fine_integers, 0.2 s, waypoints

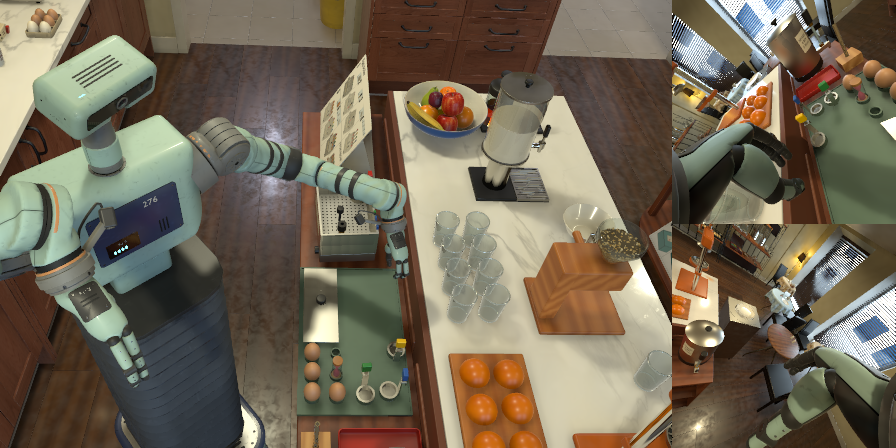R 431 -181 736, 0 0 -100, 100 0 0, 81, tips 13 -10 103, 18 89 104, 3 90 105. L 316 528 205, -2 1 -100, -96 27 2, 27, tips 13 -20 104, 17 -59 105, 3 -59 105. Base. Camera 880 -260 1420, -47 47 -74, 66 75 5
43129,-18136,73615,22216,22208,9,8060,1260,-1035,10330,1784,8898,10428,338,8962,10528,31573,52784,20499,18958,-24899,-250,2673,1267,-1968,10422,1739,-5901,10535,299,-5901,10545,0,0,0

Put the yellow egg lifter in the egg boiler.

43161,-18135,73592,22216,22213,21,8060,1258,-1031,10331,1784,8896,10429,337,8960,10529,35870,49785,20135,17110,-26290,-173,2664,1280,-1950,10422,1737,-5908,10533,302,-5908,10542,9,-4,-4
